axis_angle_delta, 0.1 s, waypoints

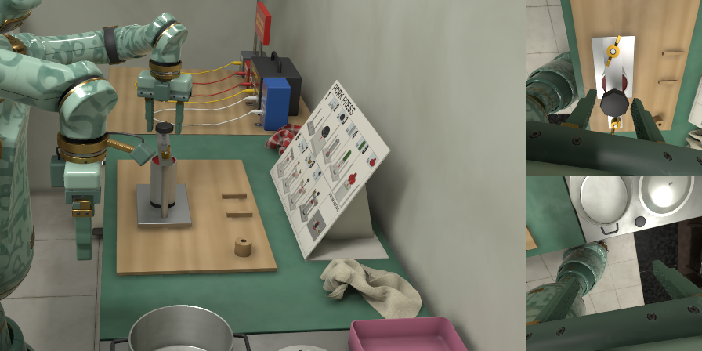R 279 -368 298, 0 0 -100, 0 -100 0, 110. L 424 200 217, 1 0 -100, 97 -26 1, 52. Base. Camera 329 -1328 875, 19 88 -45, 98 -17 8

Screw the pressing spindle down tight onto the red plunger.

right position: 0.0 -0.1 0.0
left position: 0.0 0.0 0.2; rotation: 0.36 0.92 -0.12 0.2
base: 0.0 0.0 0.0
